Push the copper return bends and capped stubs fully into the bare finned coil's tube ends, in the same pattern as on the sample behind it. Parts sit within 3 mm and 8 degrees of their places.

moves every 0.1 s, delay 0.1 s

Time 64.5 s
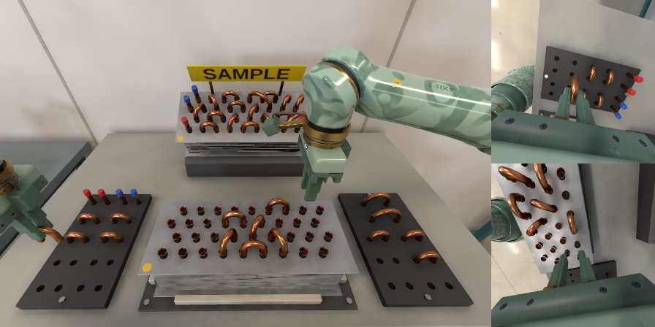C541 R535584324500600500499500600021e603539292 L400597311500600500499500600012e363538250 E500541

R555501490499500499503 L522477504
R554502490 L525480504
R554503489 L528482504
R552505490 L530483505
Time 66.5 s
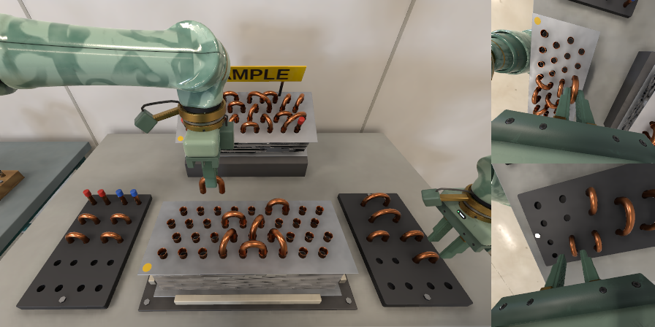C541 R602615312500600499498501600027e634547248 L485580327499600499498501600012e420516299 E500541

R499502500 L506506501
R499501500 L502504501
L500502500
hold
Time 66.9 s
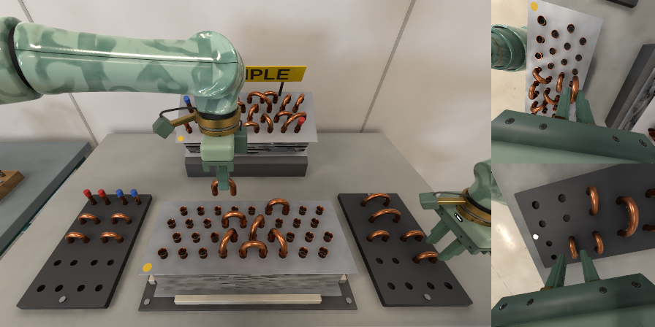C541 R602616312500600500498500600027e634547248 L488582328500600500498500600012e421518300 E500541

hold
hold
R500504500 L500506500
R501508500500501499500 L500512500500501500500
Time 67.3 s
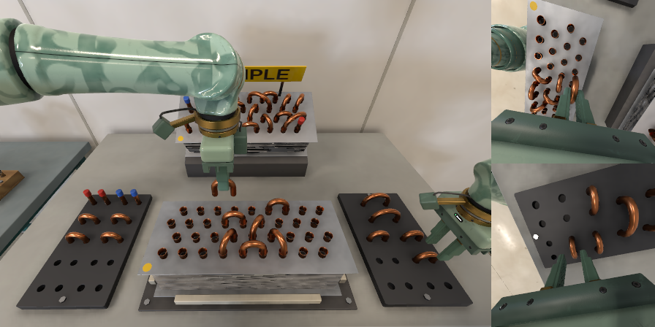C541 R602617312500600500498500600027e634547248 L487583328500600500498500600012e421518300 E500541

R501512500 L500518500
R500514500 L499521499
R500513499 L499520499
R500509499 L500515500
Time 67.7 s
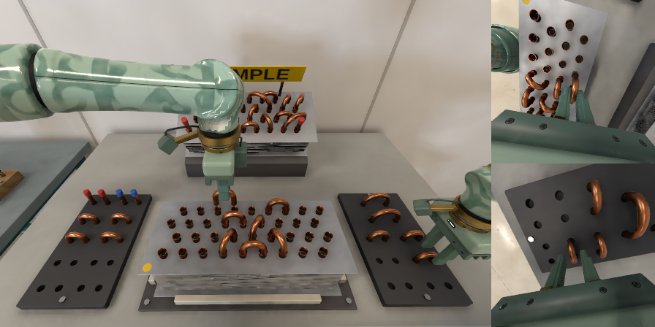C541 R602622312501600499499501600027e634549249 L487591327500600500499500600012e421524301 E500541

R500505499 L500512500
R500503499501500500472 L500509500
L500508499
L499508499
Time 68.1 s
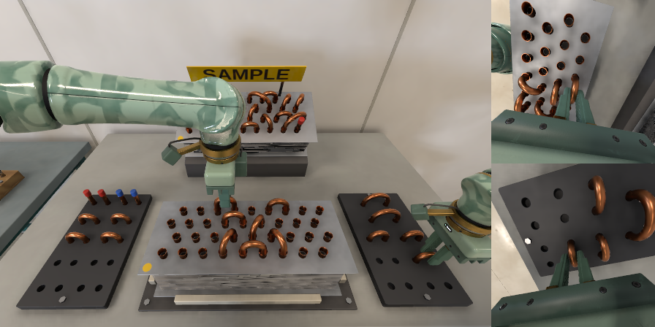C541 R602624312501600500499500600011e634549249 L487596328500600500499500600012e421527302 E500541

L499507500
L500505500
hold
hold
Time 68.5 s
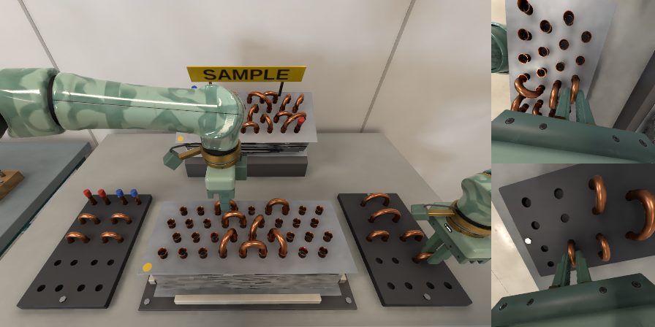C541 R603624312501600500499500600011e634549249 L488598328500600500499500600012e421528303 E500541

L499503500
hold
R500498500 L499503500500500500510
R500491500 L499502500500500500507
R499483500 L500499500
R499473500 L500490499
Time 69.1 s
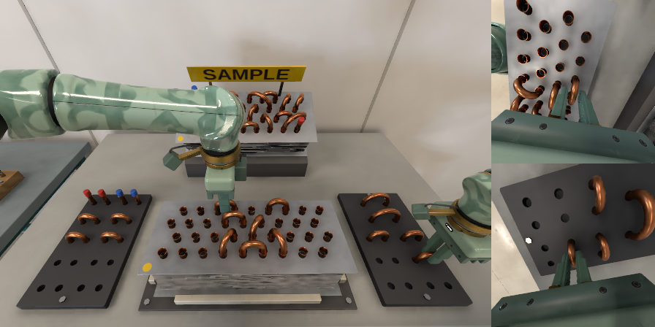C541 R603622312501600500499500600011e634548248 L487598328500600500499500600019e421528302 E500541

R498465500 L499482498
R495464500 L496476499
R492466499 L492473499
R490468500 L481477498
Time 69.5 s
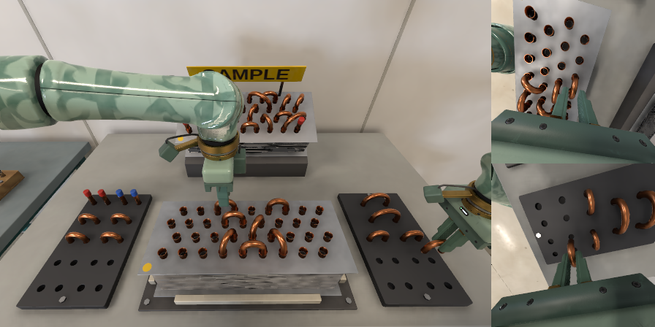C541 R601608312501600501499499600011e634545247 L486590328500600500499500600019e419522301 E500541

R487469500 L468485498500500500503
R484471500 L455493498
R481473500 L448497497500500501504
R478476499 L446500497
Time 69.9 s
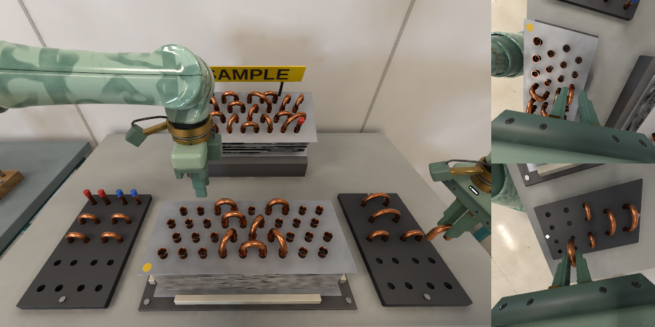C541 R595595312501600501499499600011e633543251 L471585327501600500499500600024e404521294 E500541

R476478499 L446503497
R473480499 L448506497
R470482499499500501500 L449508497499500500503
R467484499 L454509498
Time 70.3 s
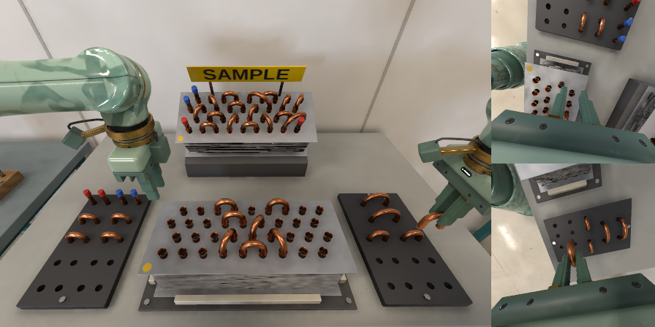C541 R584585312501600500499500600011e631541258 L448586326500600500500500600027e386526284 E500541

R464486499e488490524 L459511498
R462488500e485491527 L463513498e480509480
R460489500 L465515498
R456491499 L469517499
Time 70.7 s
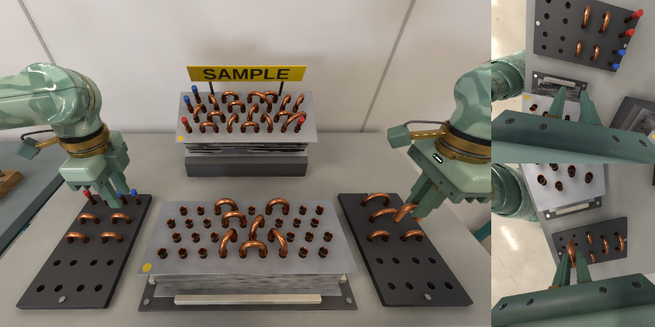C541 R568579311501600500499500600011e624537270 L431591325501600500500500600027e377530275 E500541

R453493498 L474520498
R450496498 L478522499
R448498499 L481524499
R448499499 L485526499
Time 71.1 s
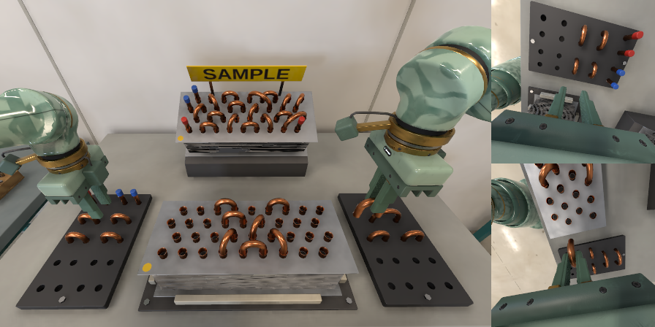C541 R548577311501600499499501600011e611536285 L420601324500600499500501600027e372536270 E500541

R450501499 L488528499
R459503499 L493527500
R471505499 L497524500
R484507499 L500517499501500500500
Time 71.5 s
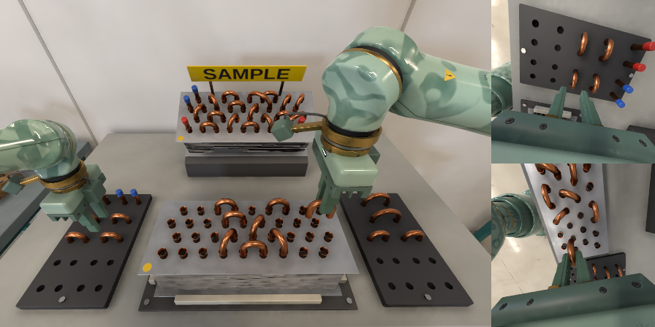C541 R528578310501600499499501600011e597536295 L415613324500600499500501600027e372541269 E500541

R493507500 L500510499
R498505500 L500505500
R500503500 L500503500
hold
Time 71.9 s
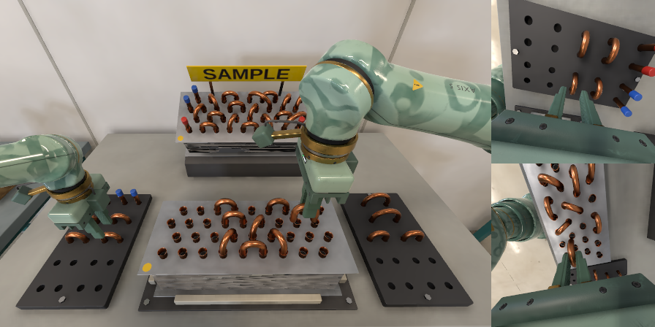C541 R525580310500600499499501600011e595538296 L415617324500600500500500600027e372543269 E500541

hold
hold
R501505499 L501503500
R502512499 L501508500500499500500
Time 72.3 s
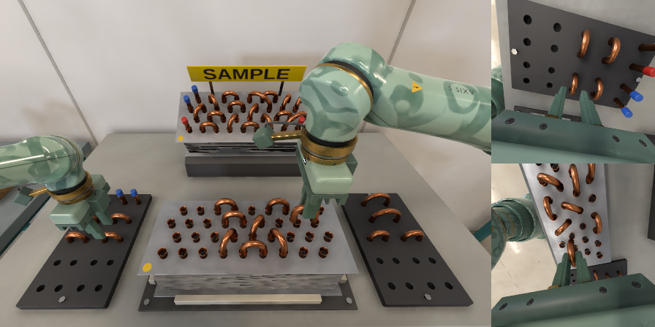C541 R525581310500600499499501600011e595539296 L415618324500600500500500600027e372543270 E500541

R503518500 L500513500
R502521500 L500514500
R501520500e500516500 L500512500
R500517499 L500509500e502501503
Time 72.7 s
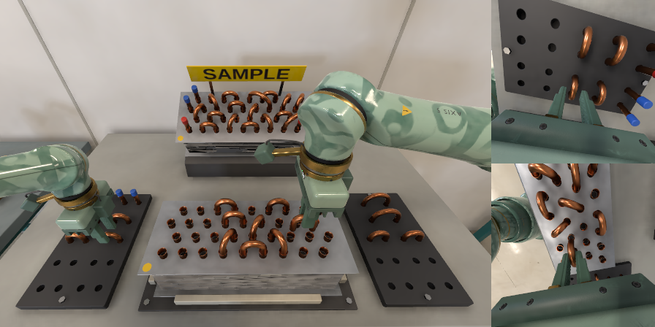C541 R526590311500600499499501600011e596544296 L415623324500600500499500600027e373545270 E500541

R500512499 L500506499
R501509499 L501502499500500500473
R500508499
R500508500 L500500500
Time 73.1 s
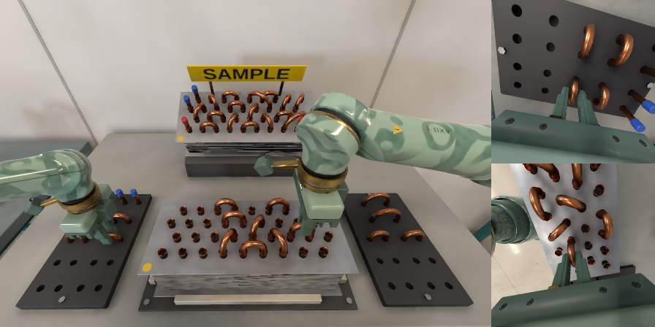C541 R526595310500600500499500600011e597548295 L415625324500600500499500600012e373545271 E500541

R500507500
R500505499
R501504499
hold
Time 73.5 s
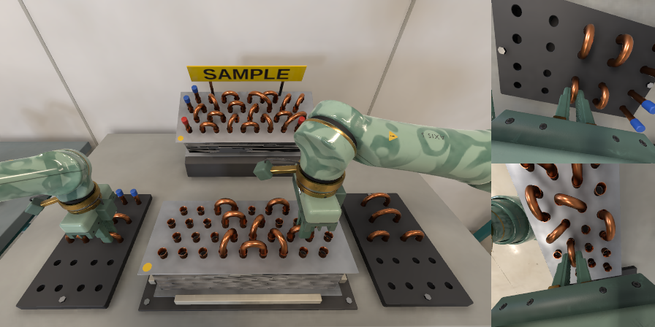C541 R526596311500600500499500600011e597548296 L415625324500600500499500600011e373545271 E500541

hold
R501502499500500500510 L500492500
R501500499500500500507 L500483499
R500492500 L501472499
R500484500 L502464499
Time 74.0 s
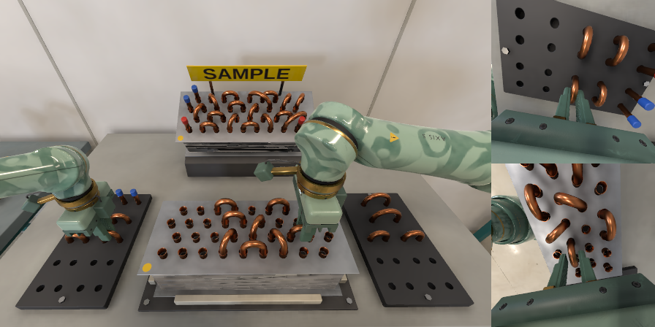C541 R526596310500600500499500600018e597548295 L415620324500600500499500600011e372543270 E500541

R503477500 L504462499500500501500
R509474502 L506464498
R520479505 L509466497
R531487508500500500504 L512467497
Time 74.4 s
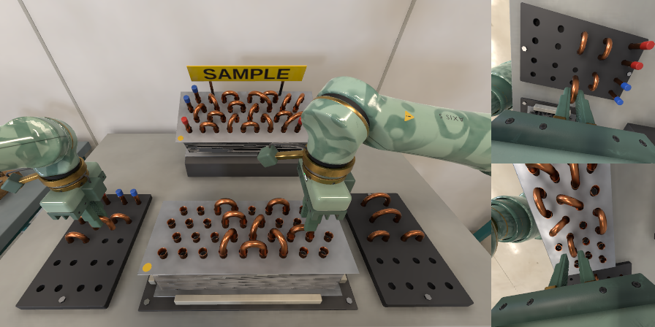C541 R529587311500600500499500600018e600541294 L417605324499600500499500600011e372537269 E500541

R541494510 L516469496
R547499512500500499503 L518472496
R547503511 L520475495
R544505511 L523477494
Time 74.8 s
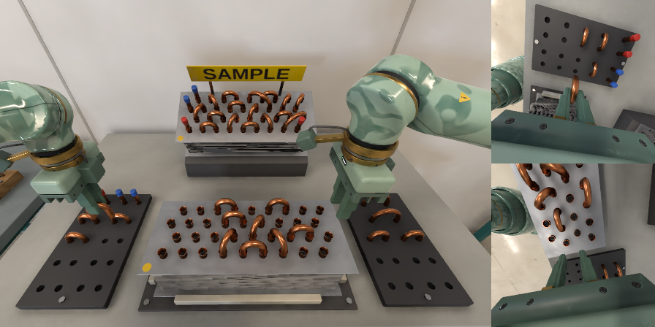C541 R547585316500600500499500600024e613539283 L424592322499600500499500600011e374531271 E500541

R541508510500499500500 L526480494e510483510
R538510510e518506480 L528482494e513482511
R535513508 L531484492
R531515508500500499503 L533487492
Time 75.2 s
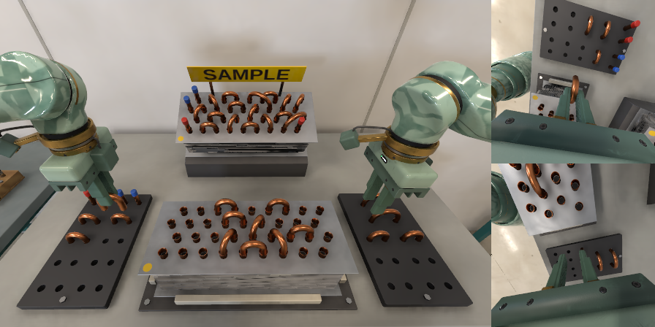C541 R564589321500600500498500600024e621541275 L436583320499600500499500600011e380523276 E500541

R527517507 L537488492
R523519505 L541491490
R520522504 L543494490
R516524504 L545496490
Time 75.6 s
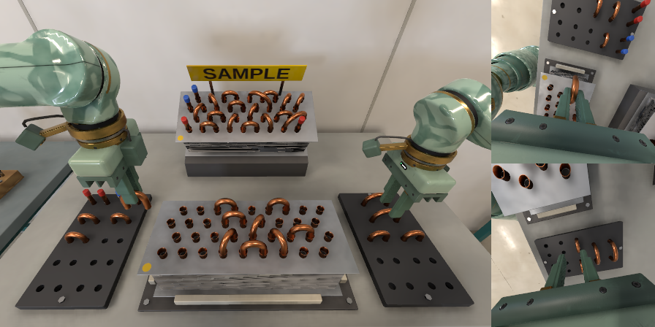C541 R575596324500600500498500600027e624544270 L452579316499600500499500600011e391517284 E500541

R513527503500500500500 L547498490
R510529502 L547500490
R506527500 L538503491
R502522500 L527505493
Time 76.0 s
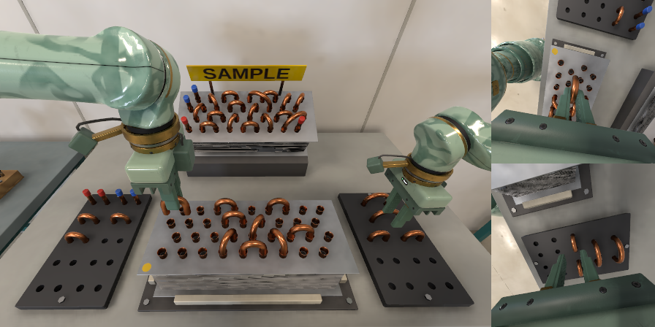C541 R580609325500600499498501600027e625549268 L472578312499600500499500600011e405513292 E500541

R500515500 L515506496
R499509499 L506506499
R500505499 L502505499
L500503499
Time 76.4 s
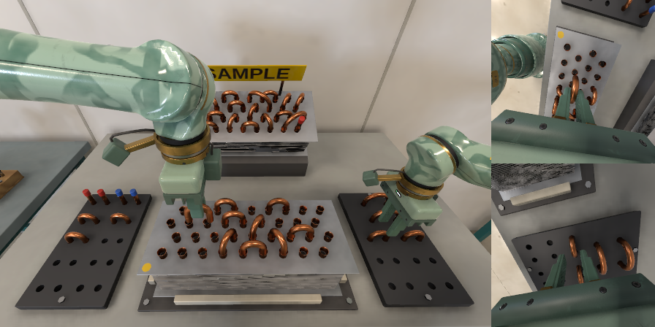C541 R581615325500600499498501600027e625551268 L478581311500600500499500600011e409514294 E500541

R500501500
hold
hold
R500499499
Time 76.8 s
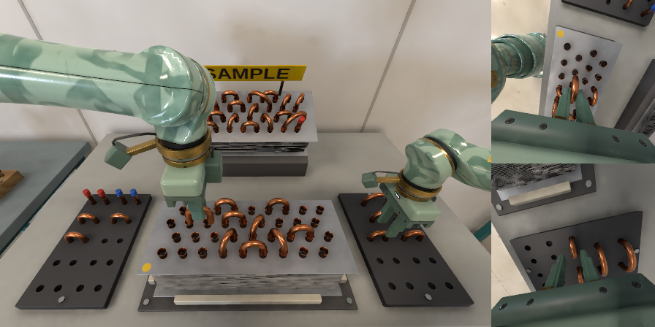C541 R581616325500600500498500600027e625551268 L478582310500600500499500600011e409514294 E500541

R500500499 L500500500
R500503500 L500505500
R500508500 L501512500
R500512500501501500500 L501517500
R501514500 L501520500
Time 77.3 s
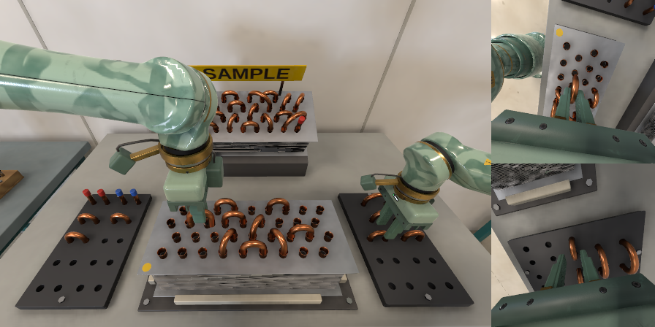C541 R581619325500600500498500600027e625552268 L478586311499600500499500600011e410517296 E500541

R500513500 L500518500
R500509500 L500515500
R500505499 L500511500
R500502499500500500473 L500509499
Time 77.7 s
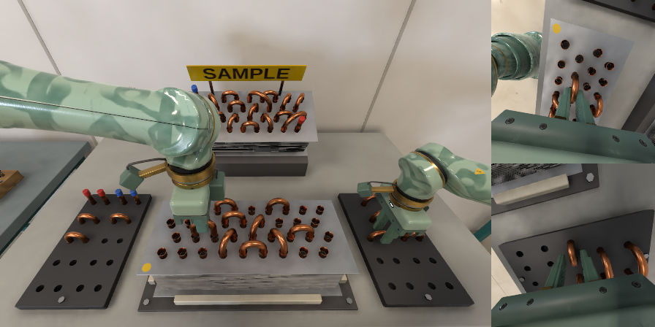C541 R581623325500600500499500600027e624554268 L479593311500600500499500600011e410522297 E500541

L499508499
L499508500
L500507500
L500505500
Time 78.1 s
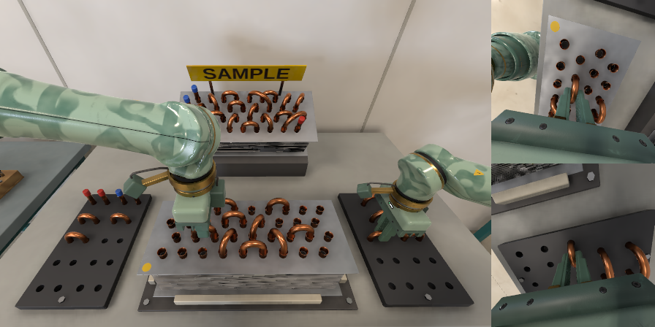C541 R581623325500600500499500600011e624554268 L478597311500600500499500600011e410524298 E500541

hold
R500500500
hold
hold
R500493500 L500501500500500500510
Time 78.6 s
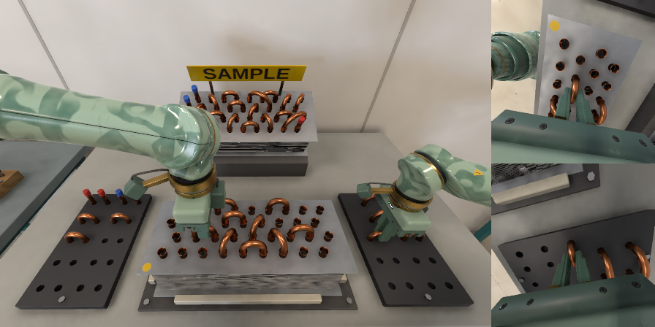C541 R581623325500600500499500600011e624554269 L478597311500600500499500600011e410524298 E500541

R500484500 L500499500500500500507
R499473500 L500491500
R498464499 L499482499
R496461499500498500500 L496476499
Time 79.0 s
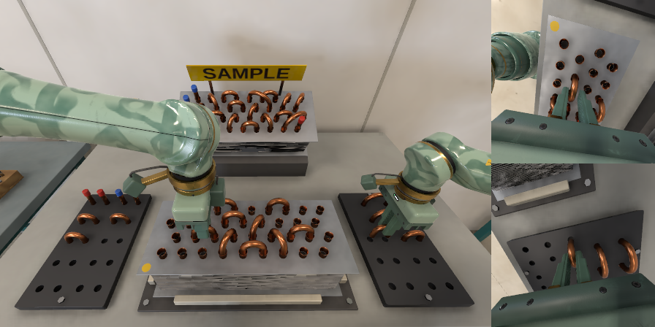C541 R581613325500600501499499600011e625550268 L478593311500600500499500600018e409522297 E500541

R494462500500495500500 L490474500
R492464500499491500500 L479479503
R489467499499486500500 L466485505500501500503
R486470499500484500500 L454493506
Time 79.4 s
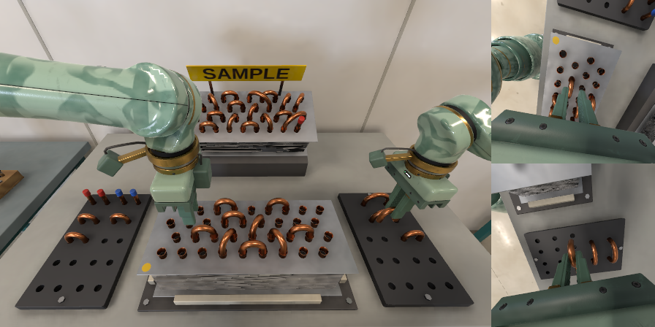C541 R577597325500600500485500599011e624544270 L469585312500600500499500600019e401518292 E500541

R484472499500484500500 L448497507500500500504
R481474499499484500500 L445500508
R478477499499484500500 L445501508
R476479499500483500500 L444503508
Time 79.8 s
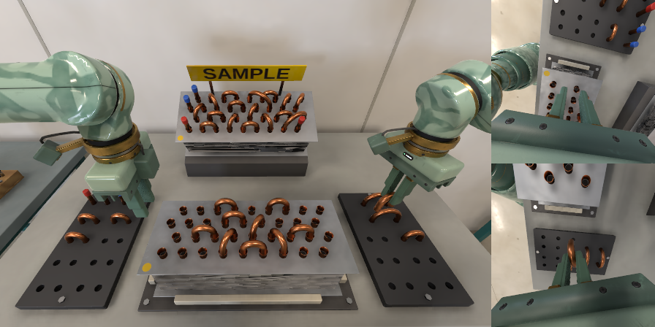C541 R569586325500600500461500592011e621538274 L446584316501600500499500600023e383523280 E500541

R474481499500483500500 L445504508500500501503
R471484498500484500500 L447506508
R469487498500483500500 L450508508
R468490498500482501500 L454510507
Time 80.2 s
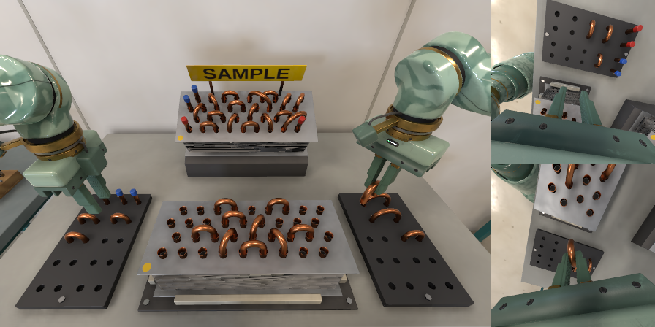C541 R557579324501600500439500579011e615534281 L424587319501600500499500600026e372529268 E500541

R467492498499482501500 L458511506
R466494498500483500500 L462513506e490508484
R465496498500483500500 L466516505
R463499498500484501500 L470517504
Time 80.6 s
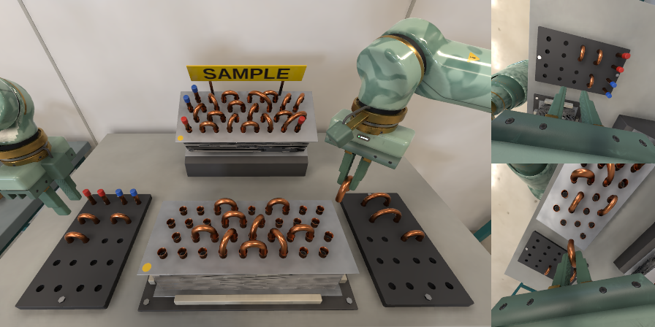C541 R542577323501600500420501560011e605531289 L407593322500600500499500600026e368534261 E500541

R463501498500486501500 L474520503
R470503498500491500500 L478522503
R478505498 L482523503
R487507499 L486524502
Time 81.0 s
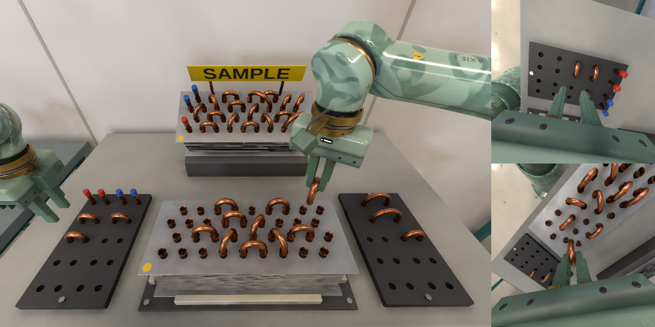C541 R529578323501600499413501549011e596530295 L397602323500600500500500600026e366538259 E500541

R495506499 L490525501
R499504499 L494526501
R500502500 L497524500
R500501500 L499517500
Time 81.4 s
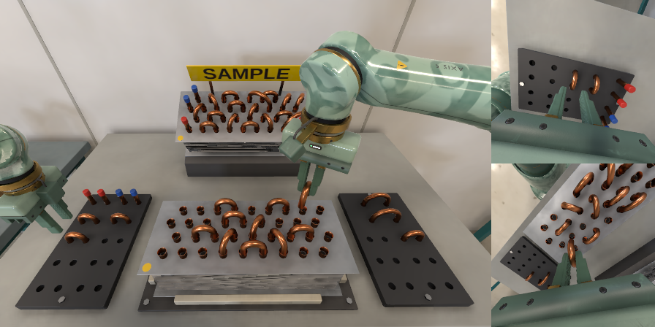C541 R527580323500600500413501549011e594532296 L394614324500600500500500600026e366542259 E500541

L500510500
L500506499
L500503499
hold
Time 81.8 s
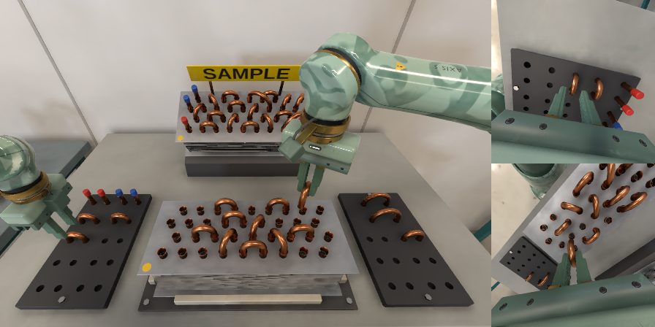C541 R527580323500600500413501549011e594532296 L394617324500600500500500600026e367543259 E500541

hold
hold
R501505500 L500503500500499500500
R501512500 L501508501
R501518500 L501513501
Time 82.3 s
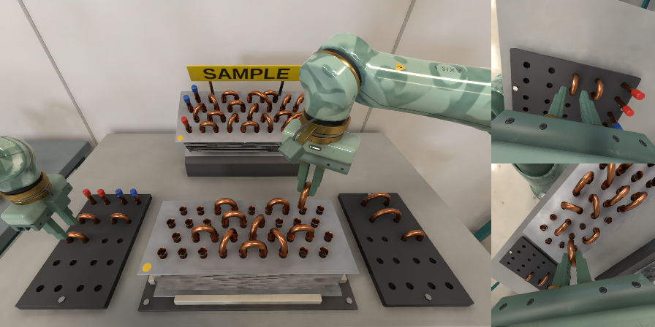C541 R528582323500600500413501549011e595533296 L394618324500600500499500600026e367543260 E500541

R501520500 L501514501500500499500
R500518500 L500512500
R500515499 L500509500
R500512499 L500505499
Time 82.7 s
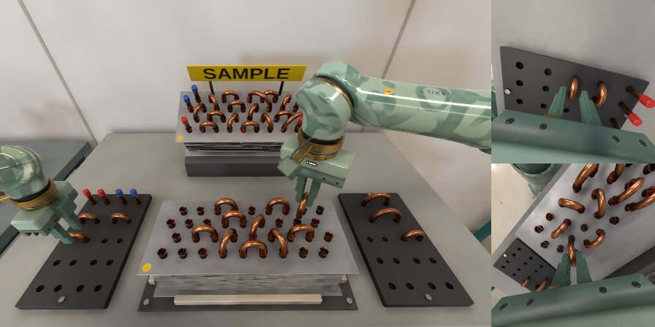C541 R528590323500600500413501549011e595538296 L394624324500600500499500600026e367545261 E500541

R501509499 L501502499500499500473
R501508499 Le500497500
R500508499
R500507499
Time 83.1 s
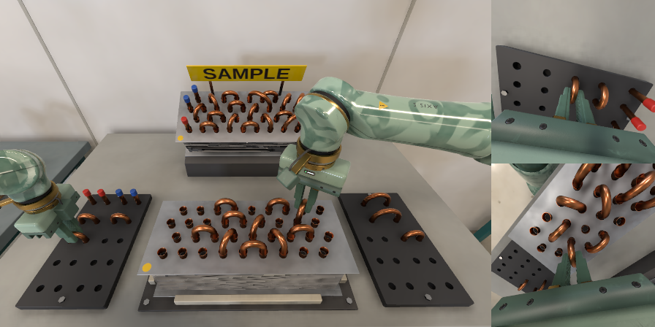C541 R528595323500600500413500549011e595540296 L394625324500600500498500600012e368545262 E500541

R500505499
hold
L500500500
hold
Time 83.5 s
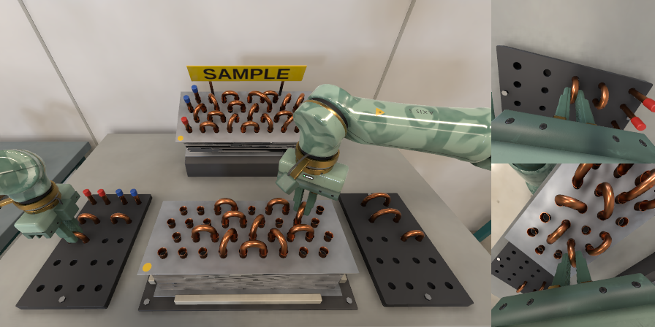C541 R528596323500600500413500549011e595541296 L394625324500600500498500600012e368545262 E500541

hold
R500501499500500500510 L500492500
R500499499500500500507e500504500 L500483500
R500492500 L500473499
R501483500 L501467499
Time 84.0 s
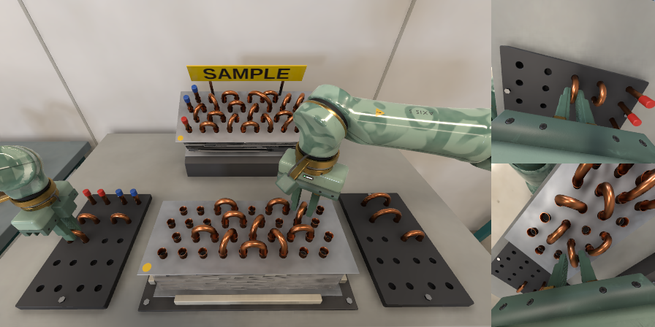C541 R528596323501600500413501549018e595541296 L394620324500600500498500600012e367543260 E500541

R506476500500502500500 L504464499500501500500
R513475500500504500500 L506466499500502500500
R525481500500508500500 L509468499500505501500
R536488500500513500503 L512470499500507501500
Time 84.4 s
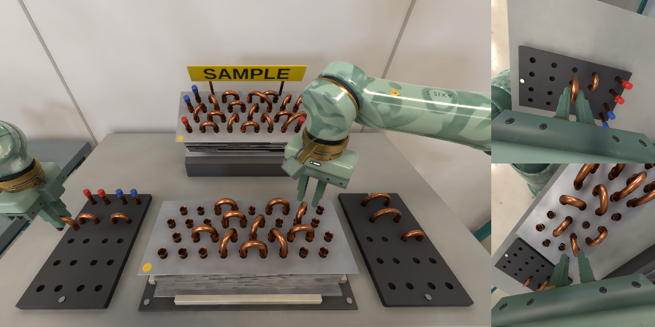C541 R532586323500600500415500553018e600536293 L396606324501600501500499600012e366539259 E500541

R545494501499517500500 L515471499499510500500
R548498501499518500500 L517474499499511500500
R549502501500519500500 L519476499500511500500e504488507
R549503501500519499504 L522478499500512500500
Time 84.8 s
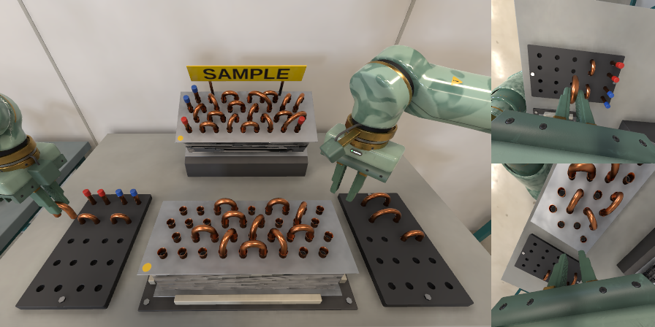C541 R551584324500600500431500572021e614536283 L402594324500600500515500599012e368535261 E500541

R549505500500519499500 L525480499500512500500
R548506501500519499500 L527481499500512500500
R547508501500518500500 L530483499500513500500
R544510501500518500500 L533485499500513500500
